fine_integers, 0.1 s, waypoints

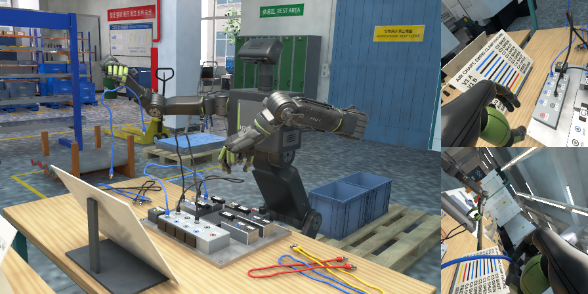R 537 -288 475, 36 57 -74, 8 77 63, 0, tips 18 36 107, 19 52 109, 7 45 63, -10 43 56, -22 42 51. L 527 314 293, -15 -18 -97, -76 65 0, 33, tips 15 -23 124, 24 -71 125, 6 -71 125, -10 -40 66, -21 -39 60. Base. Camera 1347 1071 612, -69 -69 -23, -71 70 3
53702,-28822,47465,2795,26470,9262,0,1817,3619,10713,1894,5216,10866,691,4460,6288,-1013,4277,5575,-2190,4204,5091,52668,31400,29334,12328,-26568,1445,3269,1490,-2289,12405,2357,-7056,12517,589,-7060,12546,-996,-4039,6581,-2118,-3887,5965,0,0,0

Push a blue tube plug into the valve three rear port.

53795,-28069,47615,2800,26494,9199,0,1797,4389,10338,1991,4476,10418,692,4462,6281,-1027,4301,5543,-2145,4182,5139,52751,32075,29102,12319,-26557,1519,3285,1501,-2269,12407,2355,-7059,12515,587,-7064,12542,-1000,-4053,6531,-2091,-3880,5971,774,4577,-27
